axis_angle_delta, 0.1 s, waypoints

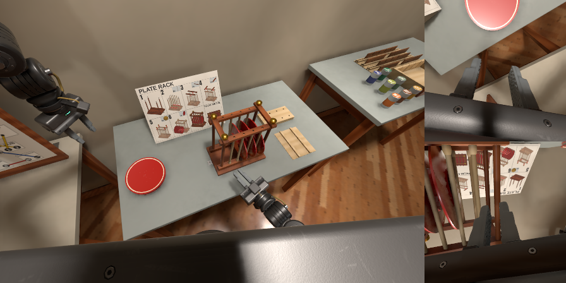R 402 -136 907, 84 53 -8, -54 82 -20, 14. L 481 380 1132, 0 0 -100, -89 45 -1, 40. Base. Head -4 56. Camera 121 -5 1579, 56 -4 -83, -8 -100 0

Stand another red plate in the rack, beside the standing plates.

right position: -2.0 9.9 0.0; rotation: -0.74 -0.39 0.54 25.7
left position: 0.0 0.0 0.0; rotation: -0.13 0.16 -0.98 0.2
base: 0.0 0.0 0.0
head: 0.2 0.0
